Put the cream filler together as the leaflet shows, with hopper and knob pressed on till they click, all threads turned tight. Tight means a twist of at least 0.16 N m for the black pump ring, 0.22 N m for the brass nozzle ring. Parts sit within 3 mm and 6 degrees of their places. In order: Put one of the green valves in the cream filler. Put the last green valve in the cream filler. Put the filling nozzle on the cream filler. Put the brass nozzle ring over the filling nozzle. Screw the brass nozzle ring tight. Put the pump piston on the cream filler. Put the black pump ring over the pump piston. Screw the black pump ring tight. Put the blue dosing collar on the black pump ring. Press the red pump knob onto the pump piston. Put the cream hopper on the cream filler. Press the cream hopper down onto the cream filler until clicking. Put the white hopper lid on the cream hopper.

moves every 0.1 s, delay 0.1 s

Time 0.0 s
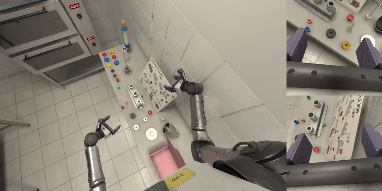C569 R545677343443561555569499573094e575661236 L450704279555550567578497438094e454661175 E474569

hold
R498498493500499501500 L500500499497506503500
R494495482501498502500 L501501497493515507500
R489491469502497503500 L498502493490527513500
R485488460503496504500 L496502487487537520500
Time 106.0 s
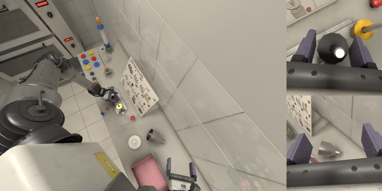C569 R544656228516535592599500483094e471638136 L444724332568573496495500400063e396610329 E545569

L499500504500466500500e477508480
L499500503500467500500e478510477
L499500504500467500500e482511478
L499500504501465500500
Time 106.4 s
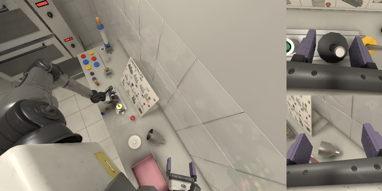C569 R544656228516535592599500483094e471638136 L443724333562573529542500409063e387613320 E545569

L498500504501461500500
L496500504500459500488
L496501502500462500500
L496500501500469501500
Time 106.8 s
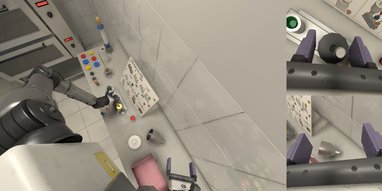C569 R544656228516535592599500483094e471638136 L442724334537573557584500446063e385618315 E545569

L499500500500489500500
L501500500500513500500
L503500500500530500500
L504500499500538500500
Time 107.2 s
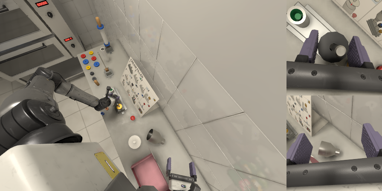C569 R544656228516535592599500483094e471638136 L442724334531573561589500454055e386620314 E545569

L504500498500542500493e498486510
L504500498500540500504e504487514
L503500497500536500500e512488518
L502501497500534501500e519489522
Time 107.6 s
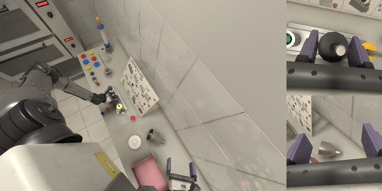C569 R544656228516535592599500483094e471638136 L443724333559573535551500414055e385615318 E545569

L502501497500534501500e526490525
L502501497500534501500
L501501496500535501500
L500501496500535500500
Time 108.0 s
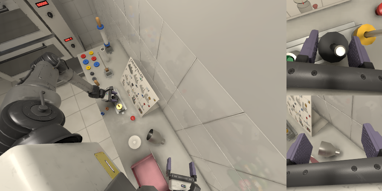C569 R544656228516535592599500483094e471638136 L443724332568573499499500400055e394611327 E545569

L500501496500534500500
L499501497500531500500
L499501498500520500500
hold
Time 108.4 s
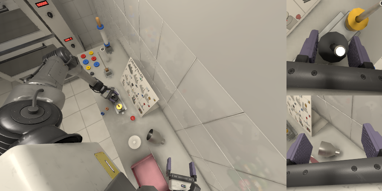C569 R544656228516535592599500483094e471638136 L443724331561573469454500411055e405610333 E545569

hold
hold
L500500499500501500510
L500500499500501500508
hold
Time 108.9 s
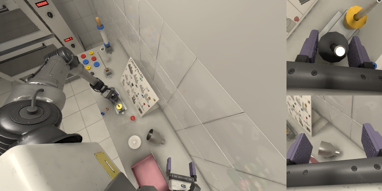C569 R544656228516535592599500483094e471638136 L443724331560573467452500412055e407610334 E545569

hold
hold
hold
L500500501500494501500
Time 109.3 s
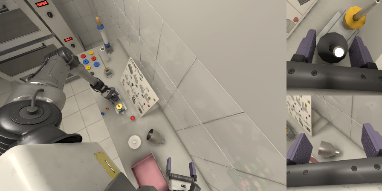C569 R544656228516535592599500483094e471638136 L443724330560573467451500413063e407610334 E545569

L501500502500483500500
L500500502500473500500
L500501503500466500500
L500500504500463500500e471503483
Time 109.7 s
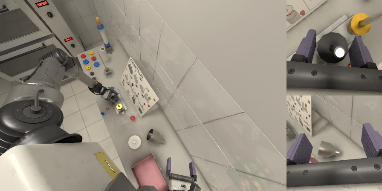C569 R544656228516535592599500483094e471638136 L443724331566573485478500403063e402610332 E545569

L500500504501463500500
L500500504501464500500
L499500503500465500500e474510475
L498499503500466499500e477512474
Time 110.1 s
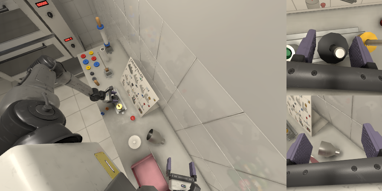C569 R544656228516535592599500483094e471638136 L444724333565573521530500405063e390612324 E545569

L497499504500464499500
L498500505500462500500
L498500504500460501488
L497501502500463501500
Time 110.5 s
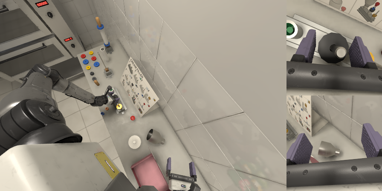C569 R544656228516535592599500483094e471638136 L443724334549573547569500428063e384617316 E545569

L496501501500468500500
L498500501500487500500
L501500500500510500500
L502500499500528500494
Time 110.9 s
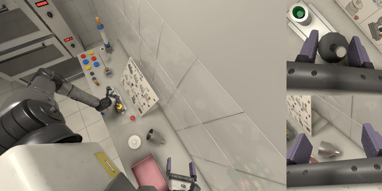C569 R544656228516535592599500483094e471638136 L442724334528573562591500459055e386621313 E545569

L503500499501537500500
L504500498500540500500
L503500497500539501500e501488511
L503500497500536501500e510488518
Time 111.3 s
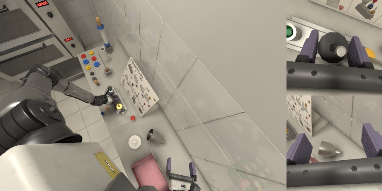C569 R544656228516535592599500483094e471638136 L443724334555573540559500419055e384617316 E545569

L502500497500534501500e518488523
L502500497501533501500e525489525
L501500497501534500500
L500500496500535500500
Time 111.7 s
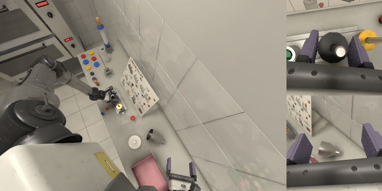C569 R544656228516535592599500483094e471638136 L443724332568573509514500401055e391612324 E545569

L500500496500535500500
L499500496501534500500
L499500497501532500510
L499500498500522500509
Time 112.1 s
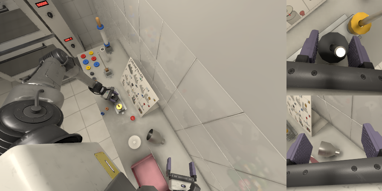C569 R544656228516535592599500483094e471638136 L443724331564573476465500406055e402610332 E545569

L499500499500510500500
hold
hold
hold
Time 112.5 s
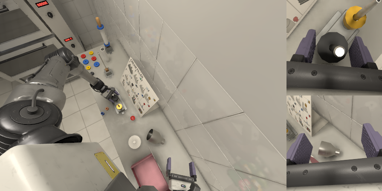C569 R544657228516535592599500483094e471638136 L443724330559573467451500413064e407610334 E545569

L500500500501499500500
L500500501501491500500
L501500502500480500500
L500500502500471500500
L501500503500466500500
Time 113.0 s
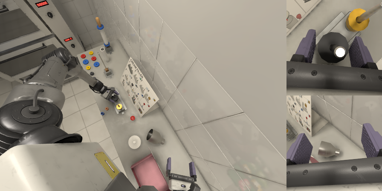C569 R544657228516535592599500483094e471638136 L443725331563573476464500407064e403610332 E545569

L500500504500464500500e472504483
L500500504500464500500e475505482
L500500503500465500500e476508480
L499500503500466499500e477510477
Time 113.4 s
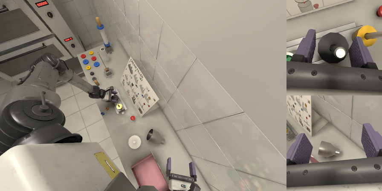C569 R544656228516535592599500483094e471638136 L444724332567573509514500401064e392611326 E545569

L498500504500466499500
L498499505500464500500
L498499505501461500500
L497500503500460501487
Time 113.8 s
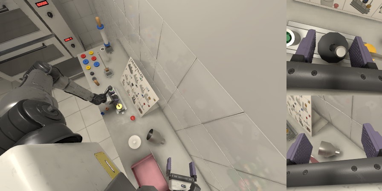C569 R544656228516535592599500483094e471638136 L443724334555573541560499420064e386615318 E545569

L496501501500463501500
L497501502500469500500
L499501500500491500500
L501500499500515500500
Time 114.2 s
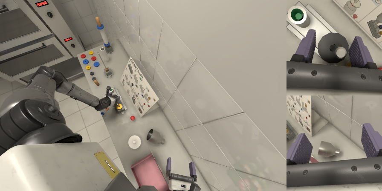C569 R544656228516535592599500483094e471638136 L442724335527573563592500461064e387621315 E545569

L502499500500532500500
L504499499500539500500
L504499498500541500500
L503499498500539500495e503488512
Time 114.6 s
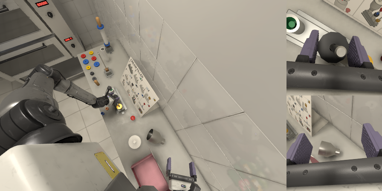C569 R544656228516535592599500483094e471638136 L443724334547573549572500431054e386617317 E545569

L502499497500536500500e512488519
L502500497500535501500e520488523
L502500497501535501500e525490523
L501500497501535500500
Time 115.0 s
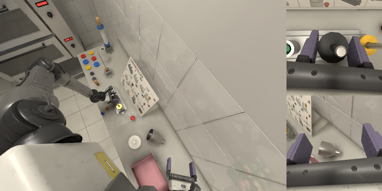C569 R544656228516535592599500483094e471638136 L443724333566573518527500404054e390612323 E545569

L500500496500536500500
L500500496500536500500
L499500497501534500500
L499500497501527500500
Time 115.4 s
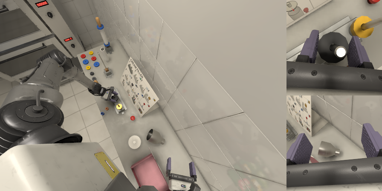C569 R544656228516535592599500483094e471638136 L443725331566573483475500403054e401610331 E545569

L499500499500515500500
hold
L499500500501501500500
hold
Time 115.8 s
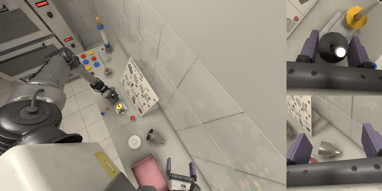C569 R544656228516535592599500483094e471638136 L443725331560573467452500412054e408610334 E545569

hold
L500500500500500500510
hold
hold
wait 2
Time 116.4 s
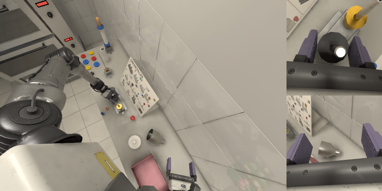C569 R544656228516535592599500483094e471638136 L443725331559573467452500412063e408610334 E545569

hold
L500499500500497500500
L501499501500486500500
L501500502500474500500
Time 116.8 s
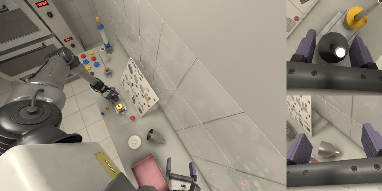C569 R544656228516535592599500483094e471638136 L443724331561573470455500411064e407610334 E545569

L500501503500467500500
L500500504501464500500
L500499504501463500500
L499499503500464500500e475506481
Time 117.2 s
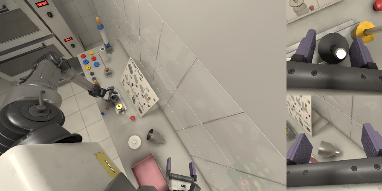C569 R544656228516535592599500483094e471638136 L444724332568574502502500400064e396611328 E545569

L499500503500466499500e479508480
L499500504500467499500e481511479
L498500503500465500500e487511482
L498500504500462500500
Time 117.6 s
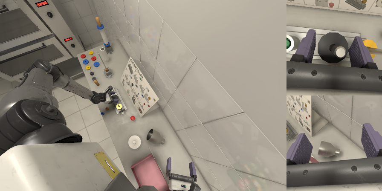C569 R544656228516535592599500483094e471638136 L443724333559573533549500413064e386614320 E545569

L497500504500459500500
L496501503500461501487
L496501501500466501500
hold
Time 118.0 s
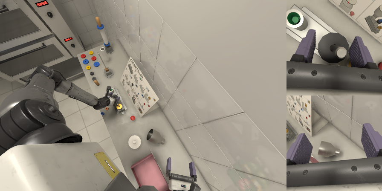C569 R544656228516535592599500483094e471638136 L442724335532573560588500453064e386619316 E545569

L500500500500506500500
L502500500500526500500
L504500499500536500500
L504499498500540500500e497486509
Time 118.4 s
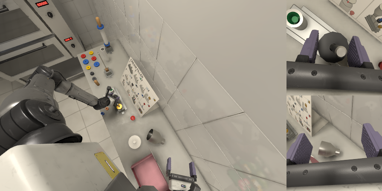C569 R544656228516535592599500483094e471638136 L442724334540573555581500441054e386619315 E545569

L504500498500541500495e502486513
L503500497500538500500e510487517
L503500497500536500500e518488522
L502500497500536500500e525489524
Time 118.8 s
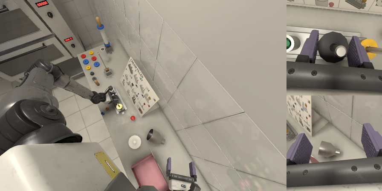C569 R544656228516535592599500483094e471638136 L443724333563573525537500407054e387614320 E545569

L502500497500536500500
L501500497500536500500
L500500496501536500500
L500500496501534500500
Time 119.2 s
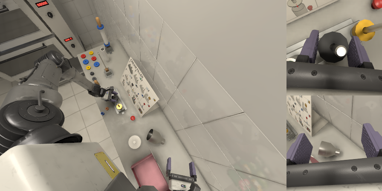C569 R544656228516535592599500483094e471638136 L443725332567573490486499401054e397610329 E545569

L499500497501531500510
L500500498501520500509
L500500499501508500500
hold
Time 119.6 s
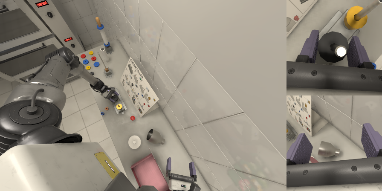C569 R544656228516535592599500483094e471638136 L443725331559573467452499412054e408610334 E545569

hold
hold
L500500500500499500500
L500500501500489500500
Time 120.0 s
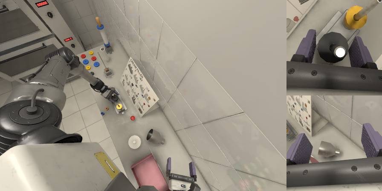C569 R544656228516535592599500483094e471638136 L443725331560573467452500412063e408610334 E545569

L501500502500477500500
L499500502500468500500
L500500504500464500500
L500500504501463500500e471504482
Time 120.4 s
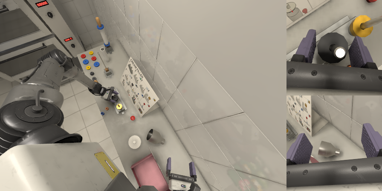C569 R544656228516535592599500483094e471638136 L443725331567573490485500401063e400610331 E545569

L500500504501463500500
L500500503500465500500e476508479
L499500504500466499500e479510478
L498499504500466499500e486511482
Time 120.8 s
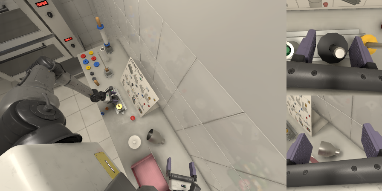C569 R544656228516535592599500483094e471638136 L443724333563573525536500407063e389612323 E545569

L498500504500463500500
L497500504500460500500
L497501503500460501488
L496501501500464501500
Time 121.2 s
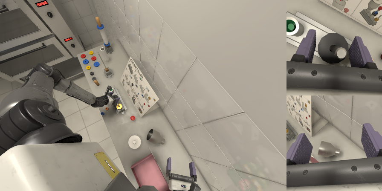C569 R544656228516535592599500483094e471638136 L442724334542573554579499439063e386617317 E545569

L498500501500477500500
L500500501500501500500
L502500500500523500500
L503500499501535500500
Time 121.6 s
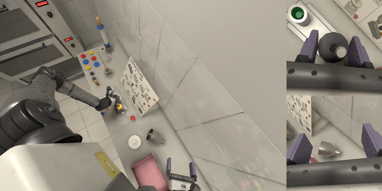C569 R544656228516535592599500483094e471638136 L442724334531573560589500454055e387620315 E545569

L504500498501540500494
L503500498500541500500e501486511
L503500497500539500500e509487517
L502500497500536501500e517488522
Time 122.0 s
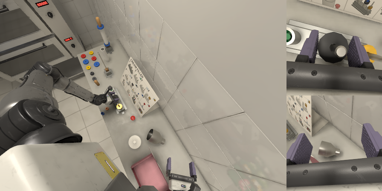C569 R544656228516535592599500483094e471638136 L443724333559573535551500414055e386615318 E545569

L502500497500535501500e524489524
L501500497500536501500
L500500497500537501500
L500500496500537500500
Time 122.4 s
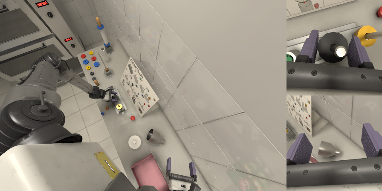C569 R544656228516535592599500483094e471638136 L443725332568573501502500400055e394611327 E545569

L499500497501535500500
L499500497501532500500
L499500498501522500500
L499500499501510500500
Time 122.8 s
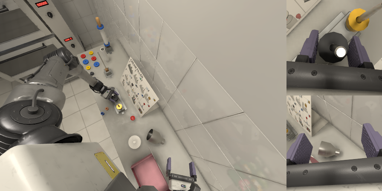C569 R544656228516535592599500483094e471638136 L443725331561573470456500410055e406610334 E545569

hold
hold
L500500500501501500510
L500500500501501500509
hold
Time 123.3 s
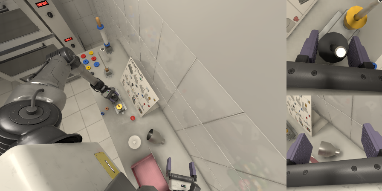C569 R544656228516535592599500483094e471638136 L443725331560573467452500412055e408610334 E545569

hold
hold
hold
L499500500500496500500
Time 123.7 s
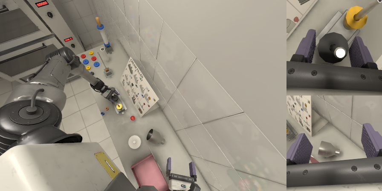C569 R544656228516535592599500483094e471638136 L443725331560573467451500413064e408610334 E545569

L500500501500485500500
L500500502500475500500
L500500503500468500500
L501500504500465500500
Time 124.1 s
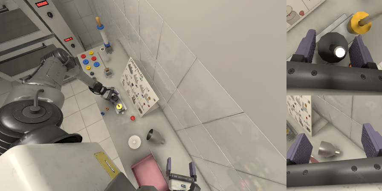C569 R544656228516535592599500483094e471638136 L443725331566573483475500403064e403610332 E545569

L500500504500464500500e473504483
L500500504500464500500e475506481
L500500504500464500500e474510476
L498500504500464500500e476512474
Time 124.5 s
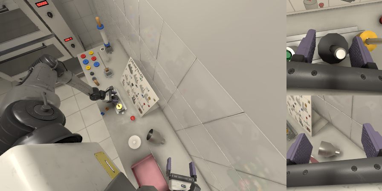C569 R544656228516535592599500483094e471638136 L444725333565573518527500404064e392612325 E545569

L498499504501463500500e484512479
L498499505501461499500
L497500504500460500487
L496501502500461500500
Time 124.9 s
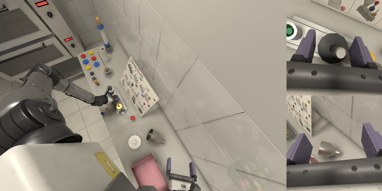C569 R544656228516535592599500483094e471638136 L443724334550573546568500426064e385616316 E545569

L497501501500466501500
L498501500500484501500
L500500500500509500500
L502500499500528500500
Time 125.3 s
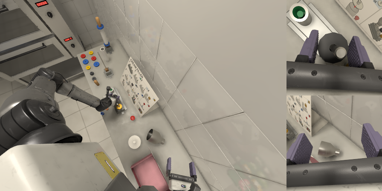C569 R544656228516535592599500483094e471638136 L442724335527573563592500460055e387621314 E545569

L503500498500537500494
L504500498500541500500
L503500497500540500500e503487512
L502500497500537500500e512487519
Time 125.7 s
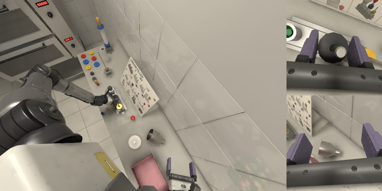C569 R544656228516535592599500483094e471638136 L443724334555573541559500419055e384617316 E545569

L502501497500535501500e519488523
L501501497500534501500e525490525
L501501497500535501500
L500501496500537501500
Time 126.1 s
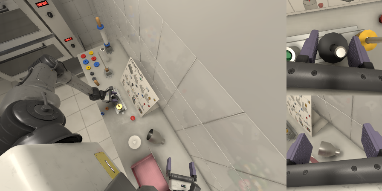C569 R544656228516535592599500483094e471638136 L444724332568573508512500401055e391612325 E545569

L499501497500536501500
L499501497500534500500
L498501497501530500510
L498501498501520500509
